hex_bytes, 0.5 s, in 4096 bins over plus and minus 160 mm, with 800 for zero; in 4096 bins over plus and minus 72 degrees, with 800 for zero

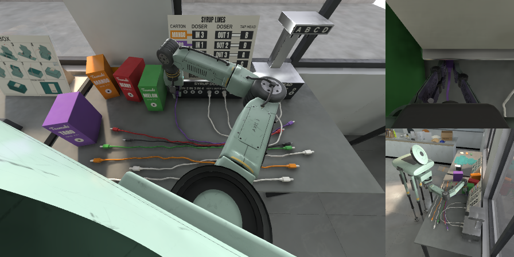R -85 484 545, 1 98 22, 100 -1 -2, 15. Base. Head 24 57. Camera 548, 0 84 55, 100 0 0

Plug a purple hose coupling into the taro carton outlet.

7F87FF7FE800800800BFA800800800800800
